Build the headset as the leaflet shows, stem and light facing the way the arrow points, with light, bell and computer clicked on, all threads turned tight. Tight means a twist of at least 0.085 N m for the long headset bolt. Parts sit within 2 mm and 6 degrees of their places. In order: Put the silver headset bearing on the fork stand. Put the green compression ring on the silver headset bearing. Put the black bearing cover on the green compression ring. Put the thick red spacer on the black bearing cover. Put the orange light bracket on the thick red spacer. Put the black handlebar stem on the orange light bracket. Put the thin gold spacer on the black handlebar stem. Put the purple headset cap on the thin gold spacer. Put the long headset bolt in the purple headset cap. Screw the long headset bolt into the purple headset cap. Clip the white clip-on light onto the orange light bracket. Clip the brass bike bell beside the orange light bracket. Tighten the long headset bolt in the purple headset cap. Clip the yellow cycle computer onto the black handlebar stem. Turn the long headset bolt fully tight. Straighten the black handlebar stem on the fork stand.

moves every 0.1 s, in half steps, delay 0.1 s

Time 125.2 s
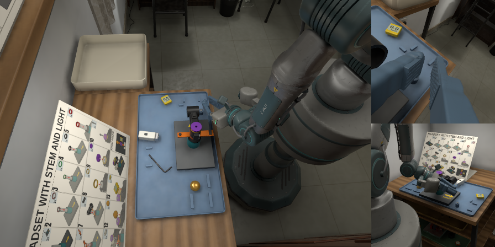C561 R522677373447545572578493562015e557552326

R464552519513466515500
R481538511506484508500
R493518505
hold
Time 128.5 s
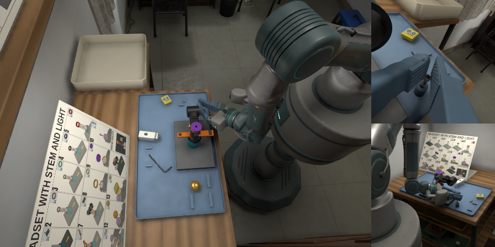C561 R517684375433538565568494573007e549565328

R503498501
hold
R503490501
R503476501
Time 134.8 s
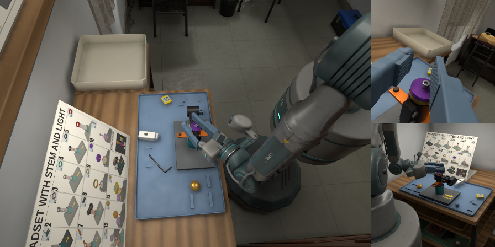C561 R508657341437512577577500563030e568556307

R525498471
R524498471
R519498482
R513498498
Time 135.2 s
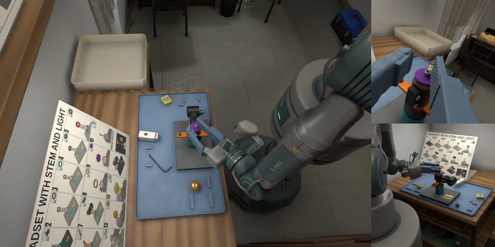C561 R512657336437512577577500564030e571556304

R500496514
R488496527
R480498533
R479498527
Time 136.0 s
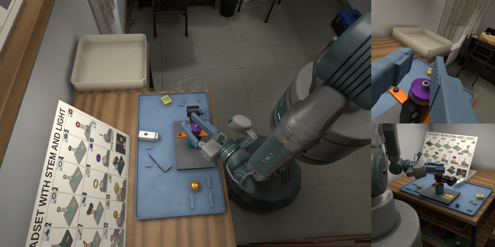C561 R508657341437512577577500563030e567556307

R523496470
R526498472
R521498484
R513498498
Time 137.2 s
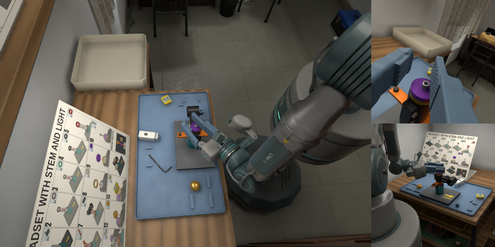C561 R508657341437512577577500563030e567556307

R524498471
R525498471
R521498484
R514498497
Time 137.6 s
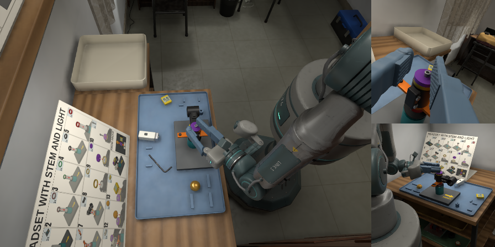C561 R512657336437512577577500563030e571556304

R499498516
R485496527
R480496533
R481498526
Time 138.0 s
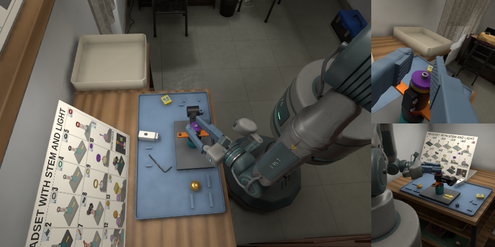C561 R509657340437512577577500564030e568556306

R486498514
R493498499
R505496486
R519496477
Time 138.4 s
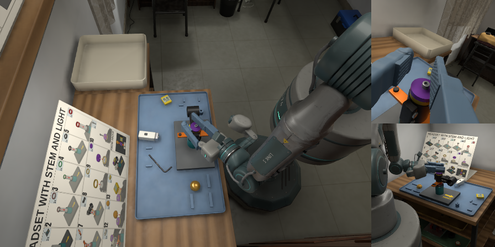C561 R508657341437512577577500563030e567556307

R524496468
R524498471
R521498484
R515498495
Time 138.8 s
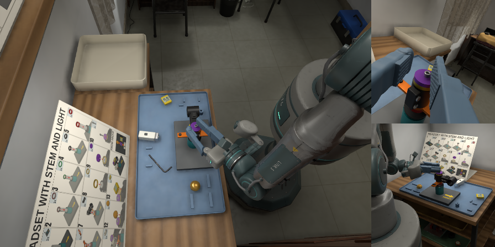C561 R512657336437512577577500563030e571556304

hold
R504496504
hold
hold
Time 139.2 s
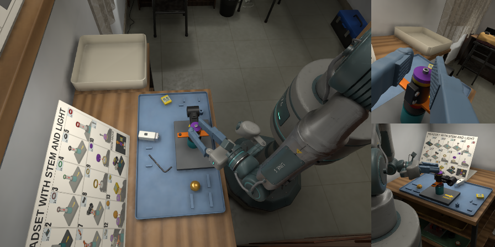C561 R513657336437512577577500564030e571556303

R499498507
R492498514
R485498521
R482498524
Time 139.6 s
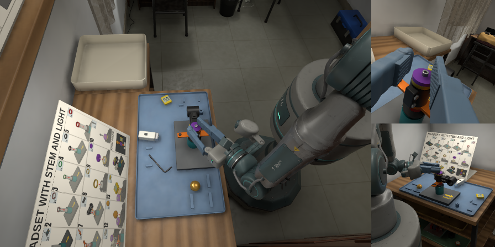C561 R510657339437512577577500564030e569556305

R485498522
R489498517
R492498506
R494498497
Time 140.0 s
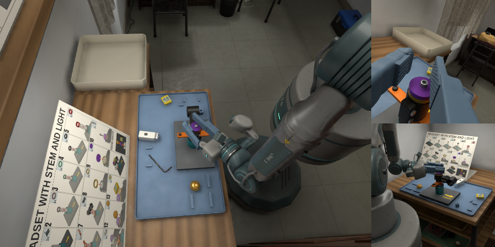C561 R507657342437513577577500564030e567556308

R507496487
R516496477
R523496469
R524498468
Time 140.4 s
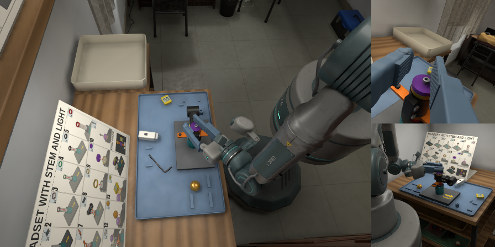C561 R510657338437512577577500563030e569556305

R520498481
R514498497
R501498514
R487496526
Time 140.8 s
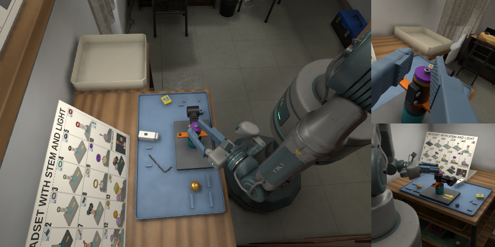C561 R512657337437512577577500564030e570556304

R478496532
R479498527
R486498514
R493498499
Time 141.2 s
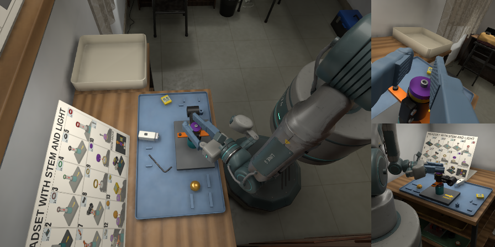C561 R507657342437513577577500564030e567556308

R507496484
R518496475
R523496469
R526498469
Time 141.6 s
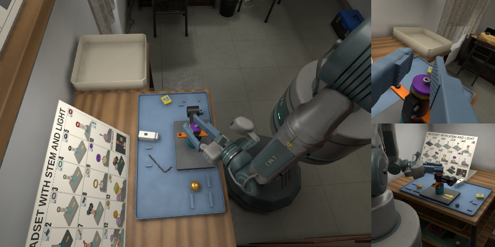C561 R510657339437512577577499563030e569556305

R522498479
R517498493
hold
R504496504
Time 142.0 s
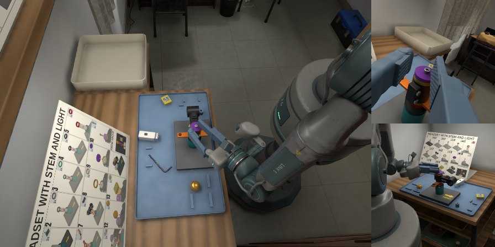C561 R513657336437512577577500564030e571556303

hold
hold
R499496507497500494485
R495496511493500487500
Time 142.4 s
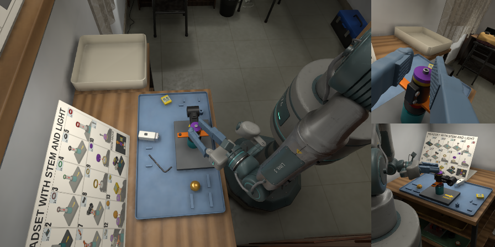C561 R512657336437514576577499564030e571555304

R490496518492500482500
R489498517491502482500
R492502508493502488500
R496506500498500494491
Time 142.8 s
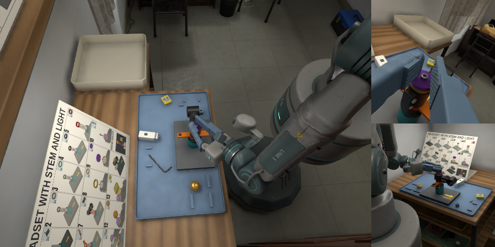C561 R510657339440525576577494563015e571549309

hold
hold
hold
R504502501499502501497
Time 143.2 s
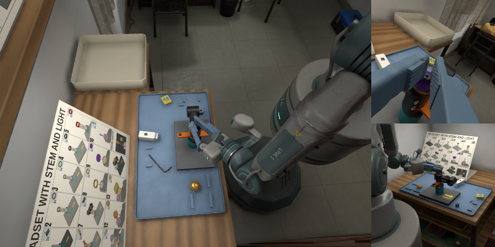C561 R509657339440525576577493563008e571550309

R506502503497508500500
R507502501499518499500
R509502502500528500500
R511502502500536500500
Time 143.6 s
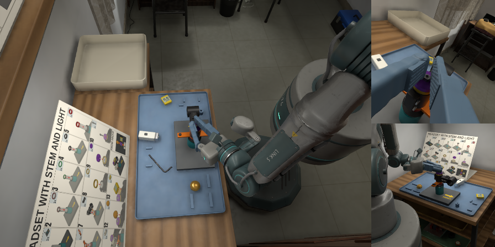C561 R510657339450526583584494553008e570552309

R512502503500540500500
R512502502498540499500
R513502501498540499500
R512502502500540500500
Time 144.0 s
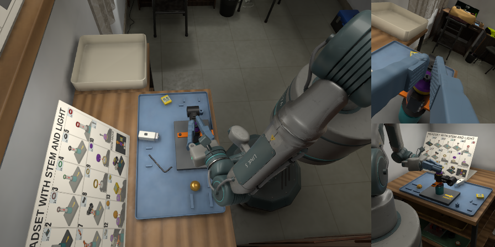C561 R511657339476526594596493526008e565557309

R512500500500542500500
R514500500500542500500
R514500501500540502500
R514500500500538500500
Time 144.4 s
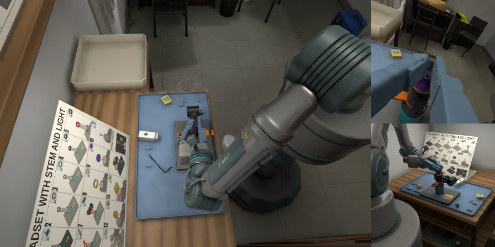C561 R512657339505526597600494496008e558565311

R512500501500532500500
R510502500500524500500
R511502502500514500500
hold
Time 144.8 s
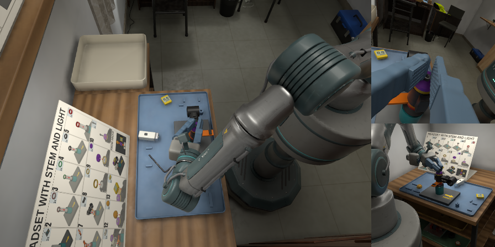C561 R513657339522526594598494479007e554570314

hold
R509502501499500498508
hold
hold
R507500502500500500500
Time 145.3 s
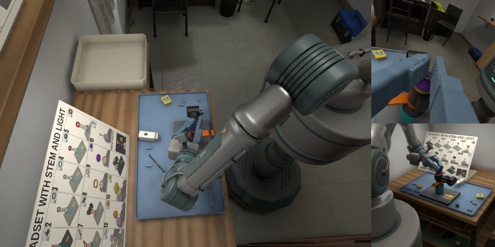C561 R514658339523526594597493478014e554570313

R503498503
R503494503
R503492501
R503492501
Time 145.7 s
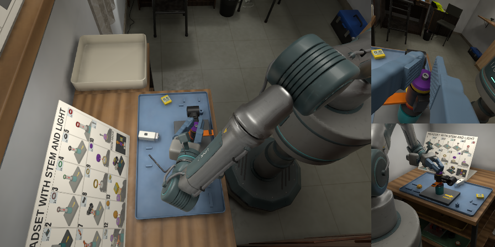C561 R514657339523526594597494478015e554570314

hold
hold
hold
R501496502500488500500
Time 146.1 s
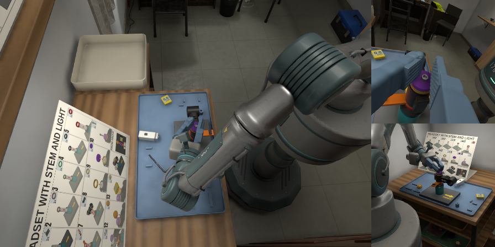C561 R514657339523526594597493478015e555570314

R499496504500476500500
R499496504500460500500
R497496505500450500500
R494496503500444500500
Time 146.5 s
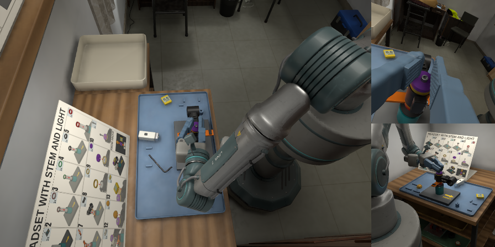C561 R513656339498525597600493504015e560562311

R494496502500444502500
R496496501500448502500
R496498501498456499500
R496504500498472499500
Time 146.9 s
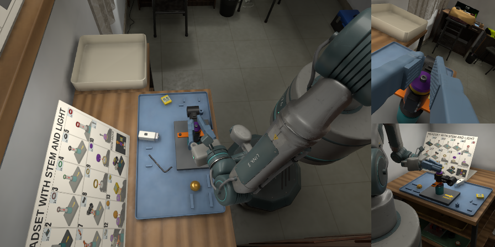C561 R511656339462526589591493541015e568553309

R496508500500488500491
R498506499
R500500500
hold
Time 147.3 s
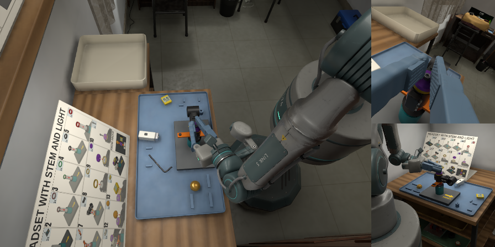C561 R510658339457526587589493546008e568553309

hold
R505498503500510500500
R507498504500522500500
R509498504500536500500
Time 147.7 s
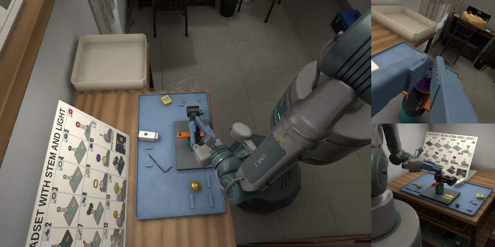C561 R511658339466526591593493536007e567555308

R512498503497542501500
R511498504497546501500
R512498502500546500500
R512498502500546500500
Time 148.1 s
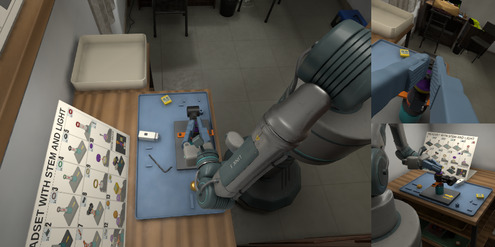C561 R512658339498526597600493504007e561562310

R512498502500544502500
R512498501500538502500
R511498502500530500500
R509498502500516500500
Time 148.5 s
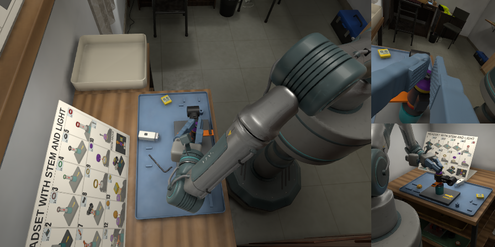C561 R513658339521526594598493480007e555570313

hold
hold
R508498504500500500508
hold
hold
